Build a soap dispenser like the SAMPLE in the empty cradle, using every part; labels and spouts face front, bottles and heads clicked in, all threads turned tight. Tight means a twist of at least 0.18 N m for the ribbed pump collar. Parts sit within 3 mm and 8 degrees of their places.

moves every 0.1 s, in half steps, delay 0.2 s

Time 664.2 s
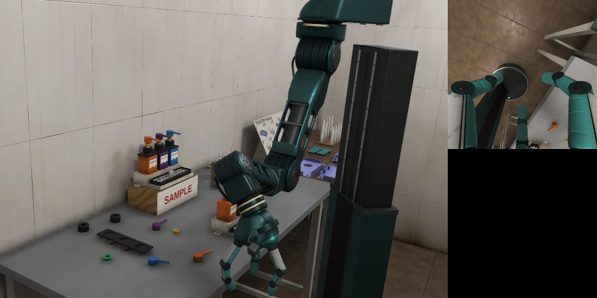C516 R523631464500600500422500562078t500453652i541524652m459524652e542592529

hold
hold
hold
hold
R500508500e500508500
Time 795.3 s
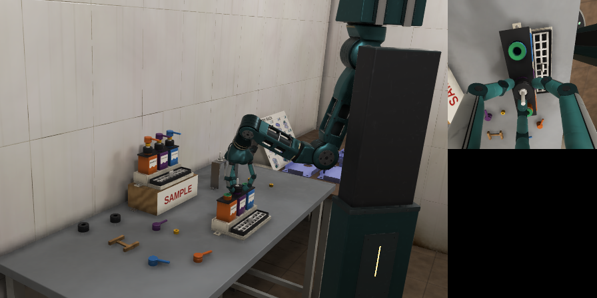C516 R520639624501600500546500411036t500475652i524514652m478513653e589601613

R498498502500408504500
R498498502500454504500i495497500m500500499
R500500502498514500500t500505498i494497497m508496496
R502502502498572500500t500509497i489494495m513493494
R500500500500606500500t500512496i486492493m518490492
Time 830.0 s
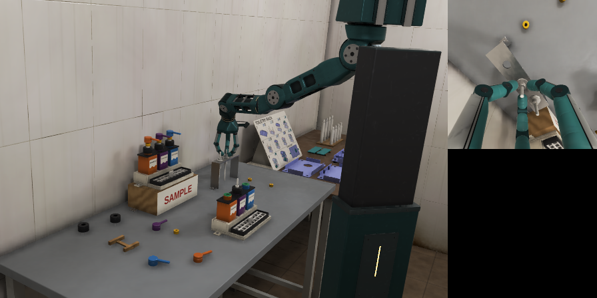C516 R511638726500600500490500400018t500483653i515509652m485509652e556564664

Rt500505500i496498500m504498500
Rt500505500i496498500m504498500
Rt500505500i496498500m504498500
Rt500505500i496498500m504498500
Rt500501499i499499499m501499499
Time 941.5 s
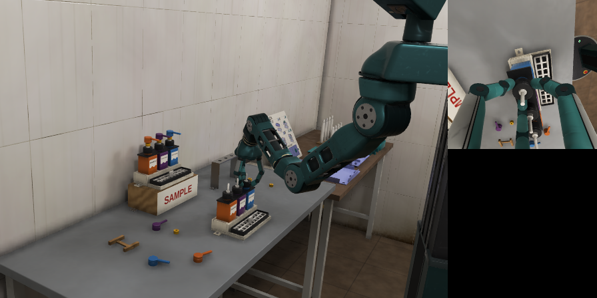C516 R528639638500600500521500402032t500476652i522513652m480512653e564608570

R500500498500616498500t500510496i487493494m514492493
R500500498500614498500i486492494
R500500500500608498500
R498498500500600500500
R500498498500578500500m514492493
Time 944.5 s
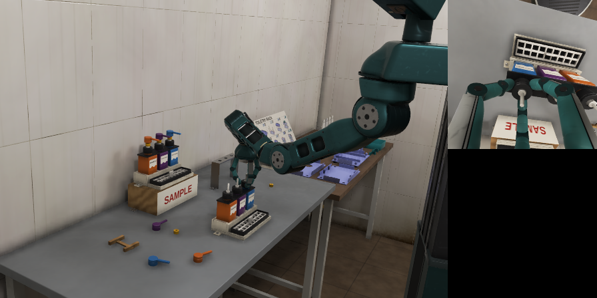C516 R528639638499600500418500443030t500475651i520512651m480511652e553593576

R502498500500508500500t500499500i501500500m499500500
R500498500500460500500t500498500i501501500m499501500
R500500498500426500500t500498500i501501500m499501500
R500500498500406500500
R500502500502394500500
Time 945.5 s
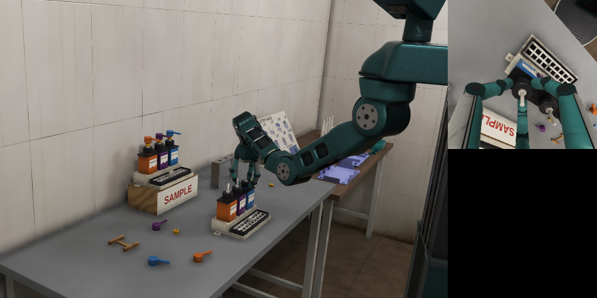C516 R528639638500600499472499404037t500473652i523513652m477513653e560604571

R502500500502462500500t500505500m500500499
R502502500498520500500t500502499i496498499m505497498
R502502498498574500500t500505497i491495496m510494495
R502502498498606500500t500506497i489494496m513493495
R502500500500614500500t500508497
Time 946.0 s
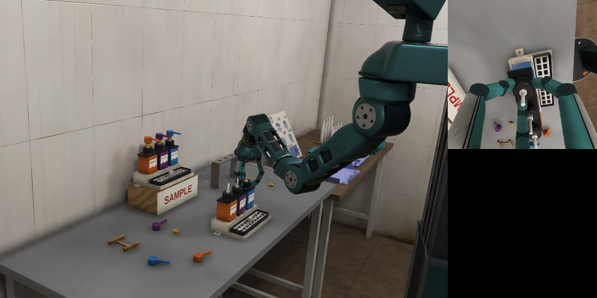C516 R528639638500600500524500403033t500476653i524514653m479512653e565608570

R500500500500614500500t500509497i490494496m512493495
R500500498500616500500t500510496i489493495m514492493
R500500498500610500500i488493494
R500500498498602498500m514491493
R500498498498586498500t500507498i492495497m509494496
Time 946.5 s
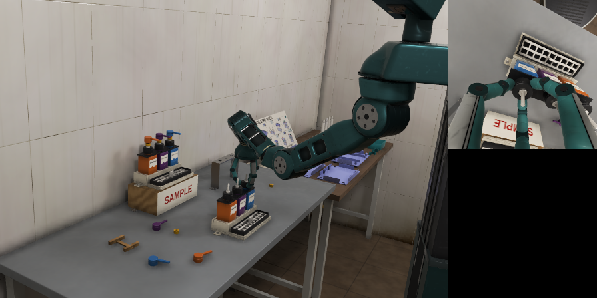C516 R528639638499600500430499429030t500476652i521512652m481511652e555597574

R500498498500550500500t500502500i498499500m502499500
R500498498500506500500t500499500i501500500m499500500
R500500498500458500500t500499500i501501500m499501500
R500502498500426500500t500498499i502501499m499501499
R500500498500408500500t500498500i502501500m498501500
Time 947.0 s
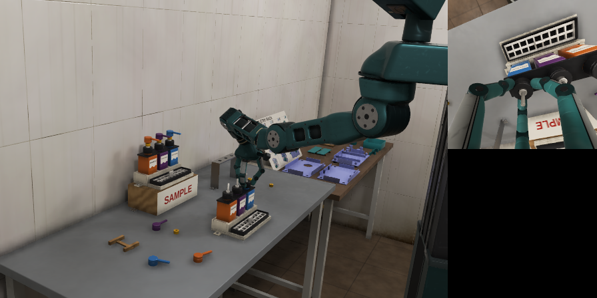C516 R529639639500600500402500479032t500475652i522513653m480512653e550582581

R500500498500394500500t500498500
R500500500500386500500i501500500m499501500
R502500500500386500500m501499499
R502500500502384500500t500504500i496498500m505497499
R502500500502384500500m505497500
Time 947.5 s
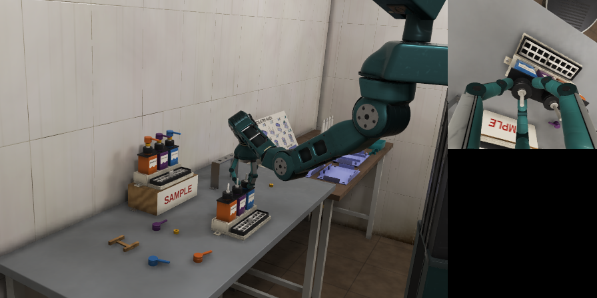C516 R528639638500600499452499412038t500472652i524514652m478513653e557601572

R502500500502416500500t500504500
R502500500500462502500t500501500i499500500m502499499
R502502500498520502500t500504498i494497497m507496496
R502502500498574500500t500508497i489494495m513493494
R500502500500604500500t500509497i489494495m513492494
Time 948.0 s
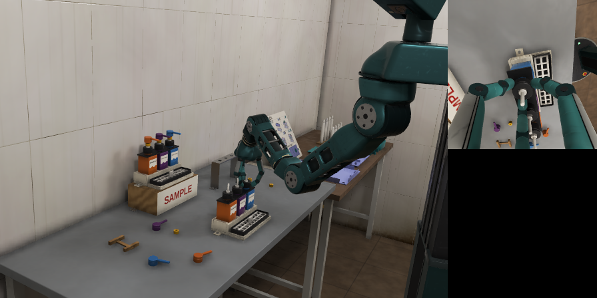C516 R528639638500600501531501405033t500475653i523513653m480512653e565608570

R500500500500614500500t500509497i489494496m513492494
R500500500500616498500t500510496i488493495m514492493
R500500500498614498500
R500500500500608500500
R500500500500602500500t500509496
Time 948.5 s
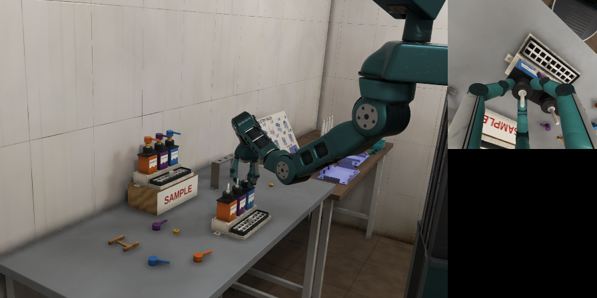C516 R528639638499600500446500416031t500476652i521512652m480511652e557600572

R500500498500586500500
R500500498500548498500
Rt500507497i491495496m511494495
R500498498500502500500t500506498i492496497m510494496
Ri491495496m511494495
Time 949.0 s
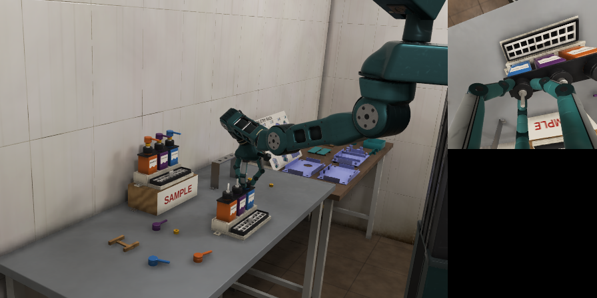C516 R529639638500600501402500480030t500476652i521512652m481511652e550582581

Rt500508497i489495496m513493494
Rt500506498i493496497m509495496
Rt500501499i498499499m502499499
R500500498500490500500t500499500i501500500m499500500
R500500500500458500500t500498500i501501500m499501500
R500500500500428500500t500498500i502501500m499501500
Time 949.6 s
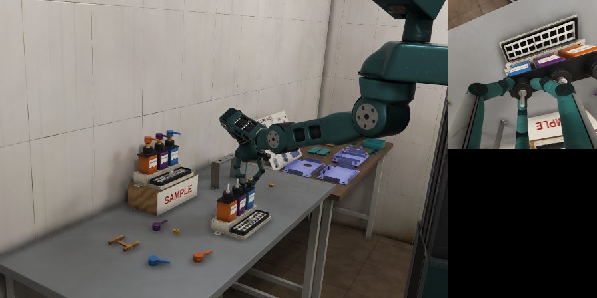C516 R529639638500600501402500480032t500475652i522512652m480512653e550582581

R500500498500408500500t500498500i502501500m498501500
R500500498500394500500
R500500500500386500500m497502500
R502500500500386500500m501500500
R502500500500386500500t500504501i497498501m505497500
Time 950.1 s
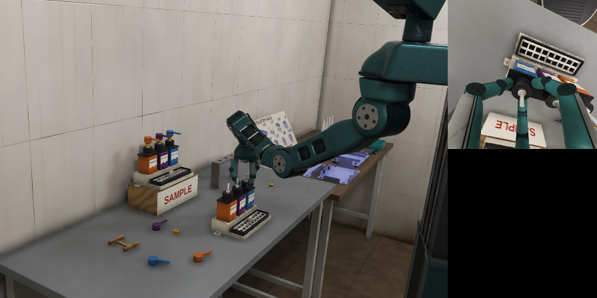C516 R528639638500600500443500418038t500472652i524514652m477513653e555598574

R502500500502386500500m505497500
R502500500502414500500t500505500i496498500m505497500
R502500500502460502500t500502499i498499499m502499499
R502502500500520502500t500505498i493496497m507496497
R500502500498574500500t500509496i488493494m513493493
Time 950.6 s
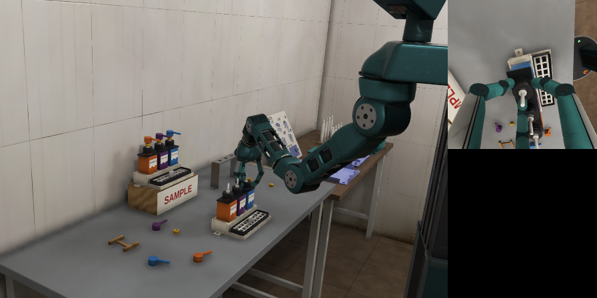C516 R528639638500600501530501405033t500475653i523513653m479512653e565608570

R500500500498606500500t500510496i487493494m514492493
R500500500500614500500t500510496
R500500500500614498500t500511496i486492494m515492493
R500500500500616500500
R500500500500610500500
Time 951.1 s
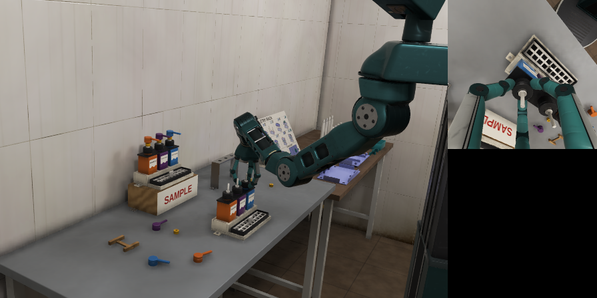C516 R528640638499600500456500410030t500476652i521512652m481511652e559604571

R500500500500602500500
R500498498498584500500t500507497i491495496m510494496
R500498498498550500500t500502499i498499499m502499499
R500498498500508500500t500499500i501500500m499500500
R500500498500460500500t500499500i501501500m499501500
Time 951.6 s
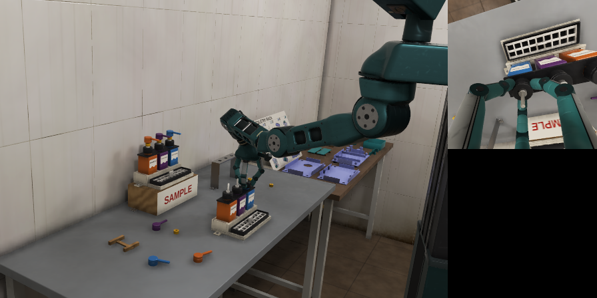C516 R529640638499600500402500478031t500476652i521512652m480511653e551584580

R498500498500426500500t500498500i501501500m499501500
R500500498500406500500t500498500i502501500m498501500
R500500500500394500500t500497500m498501500
R500502500502386500500
R502500500502384500500t500501500i499500500m501499500
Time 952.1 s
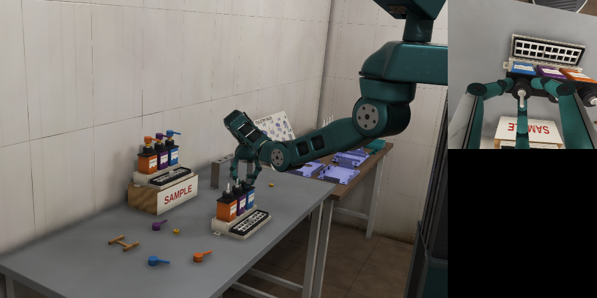C516 R528639638499600499427499432037t500473653i524514652m478513653e554594576

R504500500502384500500t500505500i496498500m505497500
R502500500500386500500
R502500500502416500500t500505500i496498500m505497500
R500500502502460500500t500502500i499499500m503499499
R500502500498520500500t500505498i494496497m508495496
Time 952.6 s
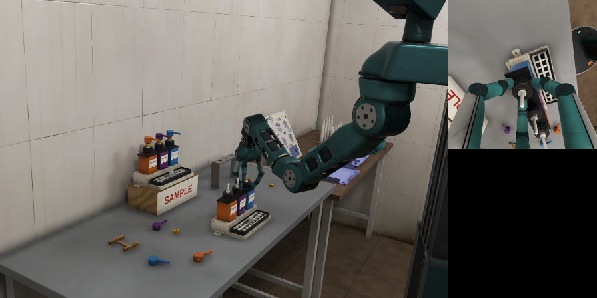C516 R528639638500600500522500402033t500475653i522513653m479512654e564607570

R500502500498574502500t500509496i488493495m514492493
R500502500500606500500t500510495i488493494m515492493
R500500500500614500500i488493495
R500500500500614500500t500511495i487493494m516491492
R498500500500614500500
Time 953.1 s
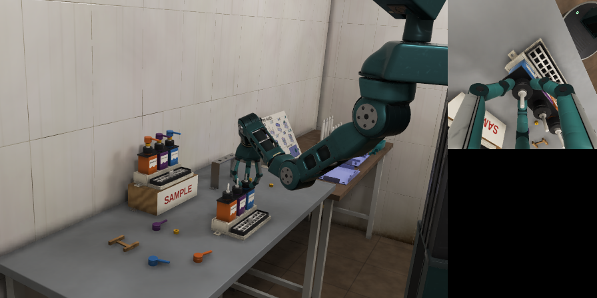C516 R529640638500600500475500403031t500476652i521512652m480511653e561606570

R498500500500610498500
R500500500500602498500
R500498500500586500500t500507498i492495497m510494496
R500498500500550500500t500502499i498499499m502499499
R500498500500508500500t500499500i501500500m499500500
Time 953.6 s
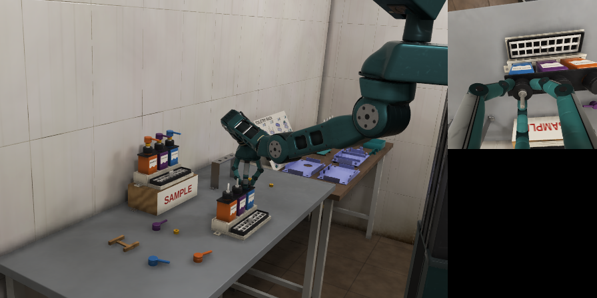C516 R529640638500600501405500468030t500476652i520512652m480511653e552588578

R500500500500460500500t500499500i501501500m499501500
R500500500500426500500t500498500i501501500m499501500
R500500498500406500500t500498500i502501500m498501500
R500500498500394500500t500497500m498501500
R500502498500386500500t500499500m498501500
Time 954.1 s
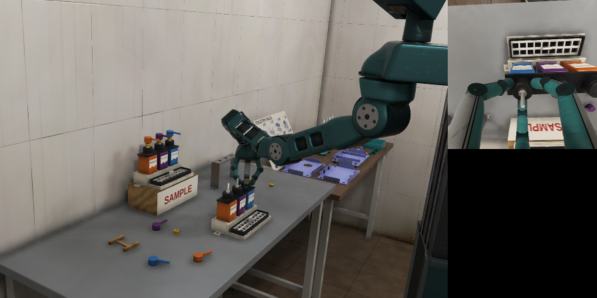C516 R528640638500600500415500447035t500474653i523513652m478513653e552590578

R502500500500384500500t500501500i499500500m500500499
R504500500500386500500t500505500i496497500m506497499
R502500500502386500500t500505500m505497500
R502500500502414500500t500505500i496497500
Rt500502499i497498499m503498499
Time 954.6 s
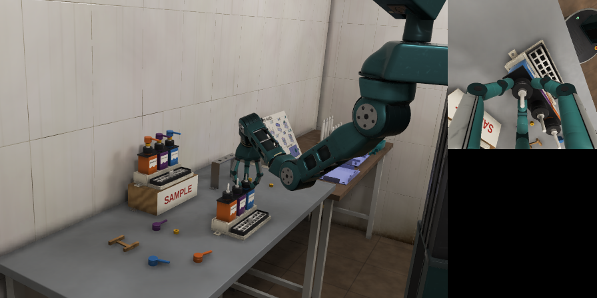C516 R529640638500600499503499400034t500474653i522513653m479512653e562606570

R500502500500520500500t500506497i491495496m509495495
R500502500498574502500t500510495i486492493m514492492
R500502500498604502500t500511495i486492493m515492492
R500500500500614500500
R500500500500614498500m513492494
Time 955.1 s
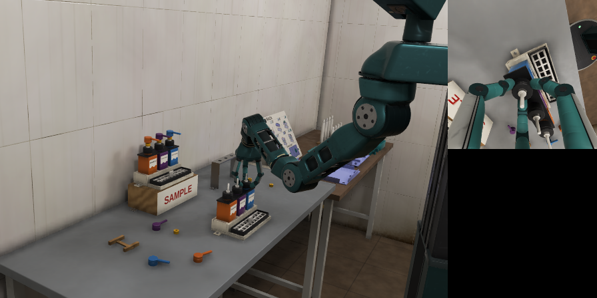C516 R529640638499600499496499400030t500476652i521512652m480511652e563607570

R500500500500614498500
R500500500500610498500
R500500500500602500500
R500500500500584500500
R500498500500548500500
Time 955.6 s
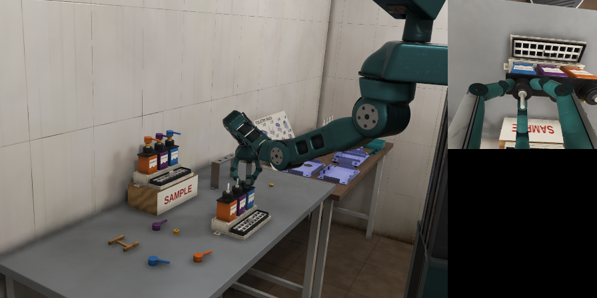C516 R528640638500600500412500452030t500476652i521512652m480511652e553593576

Rt500508497i490494495m510494495
Rt500507498i491495496m509495496
R500500498500500500500
hold
Rt500505498i494497497m506496497
Rt500501499i499499499m502499499
R500500500500490500500t500499500i501500500m499500500
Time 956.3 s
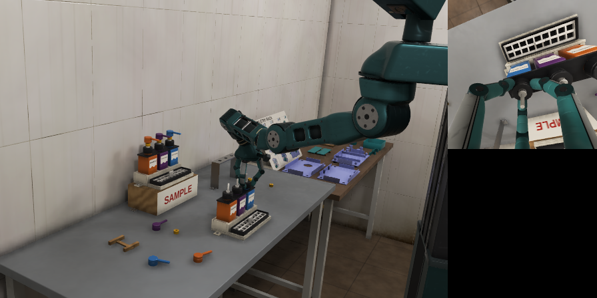C516 R529640638500600501402500481031t500476652i521512652m480511652e550581581

R500500500500456500500t500498500i501501500m499501500
R500500500500424500500t500498500i502501500m498501500
R500500498500404500500t500498500i502501500m498501500
R500500498500394500500t500498500m498501500
R500500500500386500500m498501500
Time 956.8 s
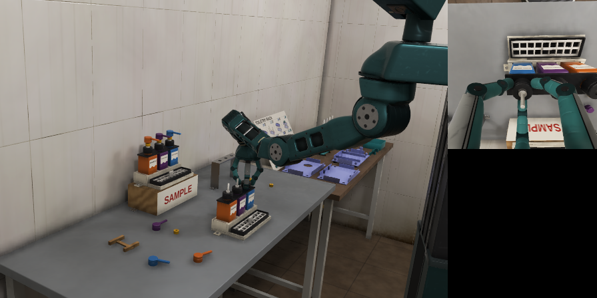C516 R528640638500600500416500445036t500473652i523513652m478513652e552590578

R502500500502384500500t500501500i499500500m501499500
R502500500502384500500t500505500i496498500m504498500
R502500500500388500500
R502500502502420500500t500505500i496498500m504498500
Rt500501499i499499499m501499499
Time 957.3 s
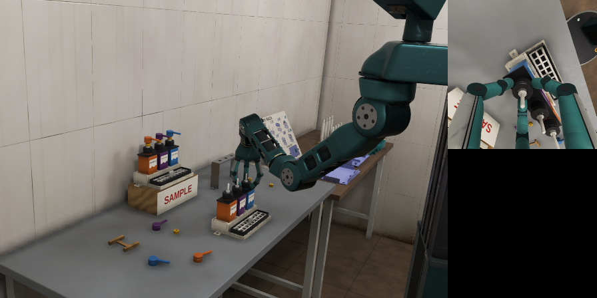C516 R528640638500600500506500400034t500474653i523513652m479512653e562606570

R500500500500520500500t500505497i492495496m508495496
R500502500498564500500t500509496i487493494m513492493
R500500500498586500500m513493494
R500498500500592500500t500510497i487493495m513493495
R500500500500594500500t500511496i486492494m515492493
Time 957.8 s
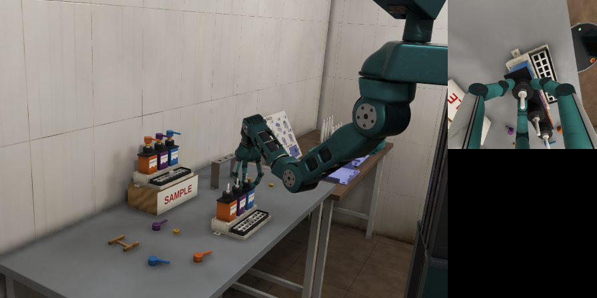C516 R528640638500600500501500400031t500476652i521512652m480511652e563607570

R500500500500594500500t500512495i484491493m516491492
R500498500500594500500
R500498500500592498500m516491492
R500498500500564498500
R500498498500528500500
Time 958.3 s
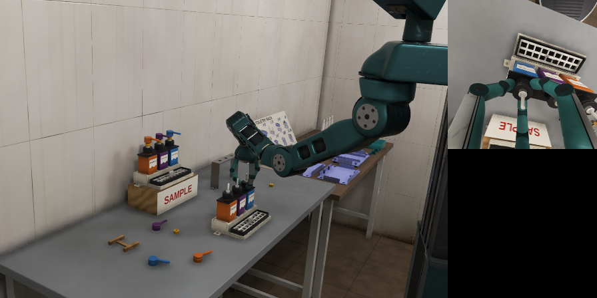C516 R529640638499600500424499435030t500477652i521512652m480511652e555597574

R500498498t500509496i487493494m513493494
R500498500500500500500t500508497i489494495m511494495
Ri489494495
Ri489494495
R500500498500524500500i489494495
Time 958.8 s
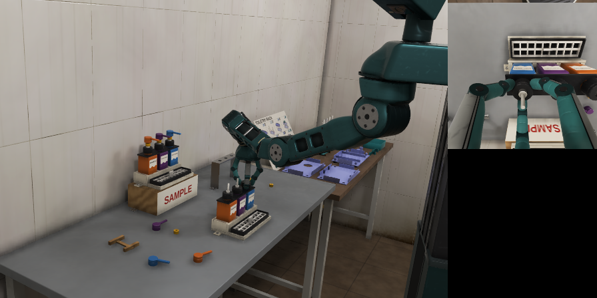C516 R529640638500600500412500452030t500476652i521512652m480511652e552591577

R500500500500558502500t500508497i490495496m510494496
R500498500500556500500t500503499i495498498m505497498
R500498498500526500500t500499500i501500500m499500500
R498498498500480500500
R500500500500438500500t500499500i501501500m499501500
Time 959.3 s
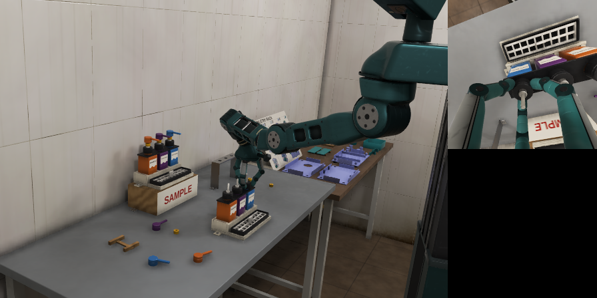C516 R529640639500600500402500481031t500476652i522512652m480512652e550582581

R500500498500412500500t500498500i502501500m498501500
R500500498500398500500t500498500i502501500m498501500
R500500498500388500500m498501500
R502500500502384500500
R502502500502386500500t500504500i497498500m504498500
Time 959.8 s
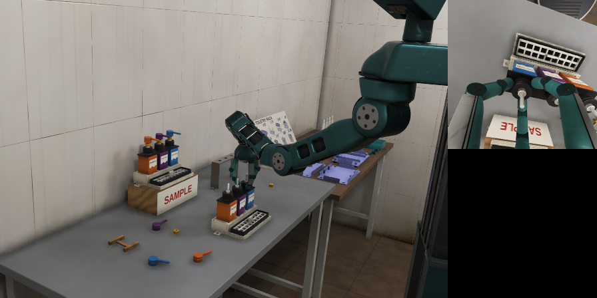C516 R528640638499600500436499423037t500472653i524514652m478513652e555596574

R502502500500386500500t500505500i496498500
R502500500500398500500t500505500i496498500
R502498502502442500500t500501500i499499500m501499500
R502500500502492500500t500506498i493496497m507496497
R500500500500544500500t500510496i487492494m514492493
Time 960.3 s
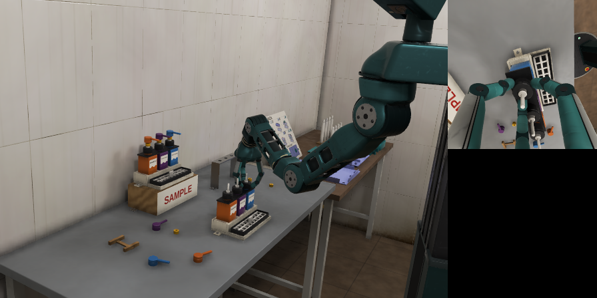C516 R528640638500600500528500404033t500475653i522513653m479512653e565608570

R500500500498578500500t500511495i485492493m516491492
R500500500500592500500t500511495
R500498500500594500500t500512495i485492493m516491492
R500498500500594500500t500512495i485491493
R500498500500592500500i484491492m517490491
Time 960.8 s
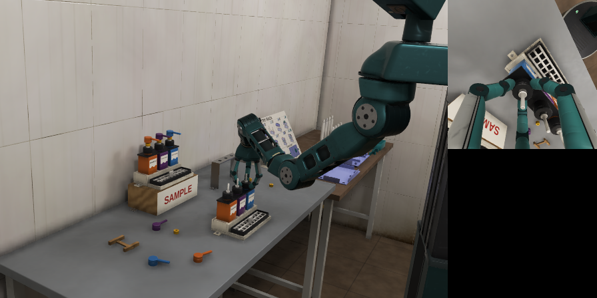C516 R529640638500600500475500403030t500477652i521512652m480511652e561606570

R500498498500592500500i485492492
R500498500500584500500
R500498500500550498500
Ri484491492m515491492
hold
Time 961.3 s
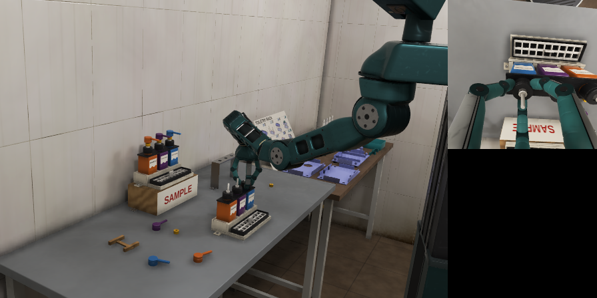C516 R528640639499600500414500449030t500477652i521512652m481511652e553593576

hold
R500498498500536502500t500515494i481490491m518490491
R500498498500566502500t500517492i478488489m521488488
R502498498500552500500t500518491i478488488
Ri477487488
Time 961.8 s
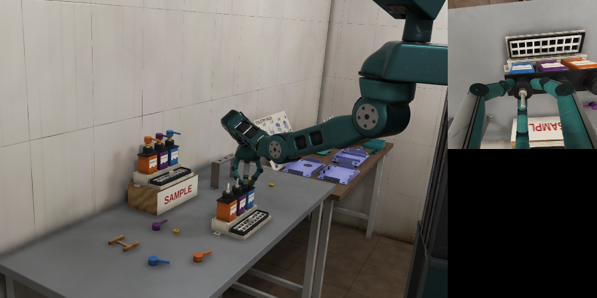C516 R528640639499600500406500465030t500476652i521512652m482511652e552588578

R500498498500506500500t500517492
hold
hold
Rt500513494i483490491m517490491
Rt500504499i494497498m506497498
Rt500499500i501500500m499500500
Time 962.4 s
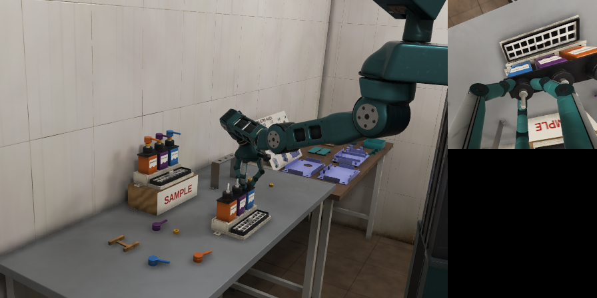C516 R529640639500600500402500479030t500477652i521512652m481511652e550582581

Rt500499500
Rt500498500i501501500m499501500
Ri502501500m499501500
Rt500495500i505503500m494503500
Rt500494500
Rt500495500i502501500
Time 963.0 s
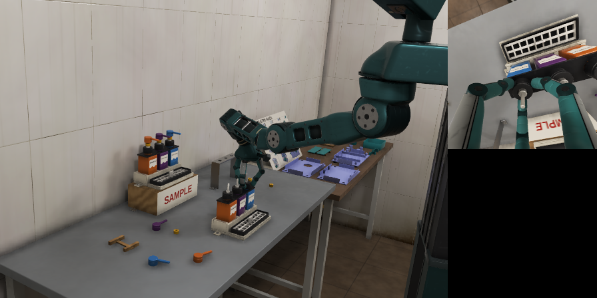C516 R529640639500600500402500480036t500474652i524514652m478513652e550581581

Rt500498500i501500500
hold
hold
R500486500
R498466502
R492442510506492502500
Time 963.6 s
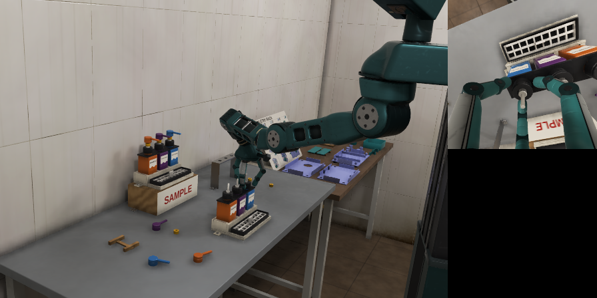C516 R529640638500600500402500481045t500469652i527515652m473515652e550581581

R481428515510482504500t500503500i498499500m502499500
R466438494506468502500t500505500i496498500m504498500
R450456466500452498500t500505500
R437480437496440494500t500505500i496498500m504498500
R428494420492432494500t500504500i496498500m504498500
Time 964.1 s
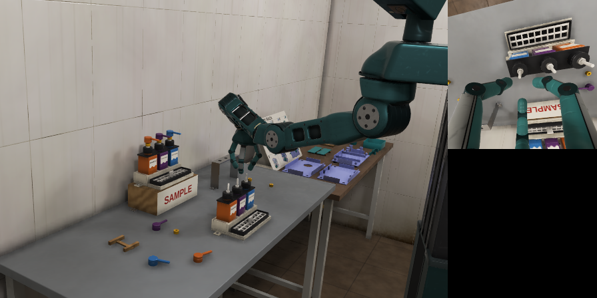C516 R523625639498600504407499464040t500472652i525514652m475514652e549581580

R422502424494428496500t500507497i491495496m510494496
R419500434498422500500t500501500i499499500m502499500
R419500440500422500500t500506498i493496497m507496497
R419502440500422500500t500512495i486492493m514492493
R421516442500424500500t500498501i502501501m497502501
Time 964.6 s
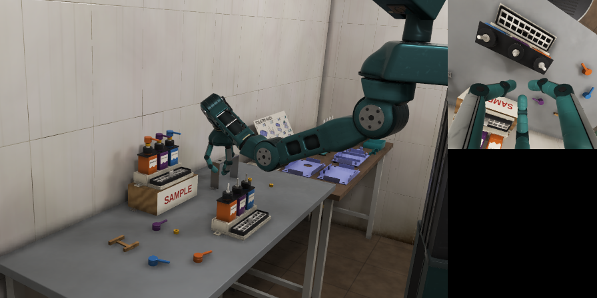C516 R503623620500600500449500414025t500478651i518510651m483510651e541591567

R427532446500430502500
R436560453500440502500i510506505
R444584461500448502500
R450600464498452502500i502501501
R452604466500454502500
